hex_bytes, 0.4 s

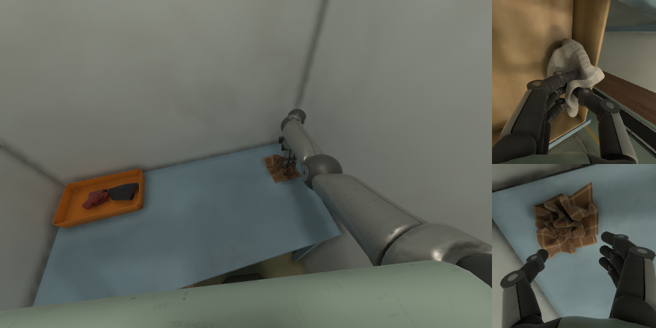R 208 710 595, -1 100 -3, 15 -2 -99, 83, tips 0 -51 145, 23 50 147, 0 49 147, -23 50 146. L -244 866 -83, 53 84 16, 80 -55 23, 0, tips 0 4 143, 23 -3 145, 0 -13 148, -23 -2 145. Base. Head -6 53. Camera 1649, 0 80 60, 100 0 0

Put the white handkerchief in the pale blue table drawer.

8008008008008008005758008008008008008008008008008008008007FD69E8407787F0805FFF800800800800800800800800800800800800800800800800800
